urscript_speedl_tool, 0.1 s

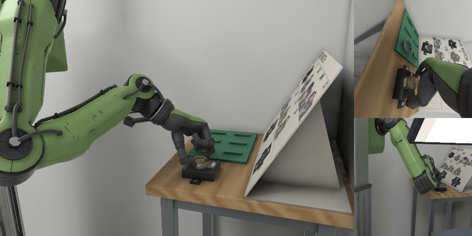R 50 301 685, 38 81 -44, 76 0 65, 22, tips 16 21 107, 17 72 107, 6 44 67, -10 41 59. Base. Camera 331, -1 27 96, 100 3 0

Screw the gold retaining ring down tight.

speedl(in_tool([-0.002, -0.004, -0.002, 0.52, 0.55, 0.92]), a=5)
rq_move(236)
set_thumb([0.002, 0.009, -0.004])
set_index([0.002, -0.013, -0.001])
set_middle([0.000, 0.000, -0.015])
set_ring([0.000, 0.007, -0.010])
set_base([0.000, 0.000, 0.00])
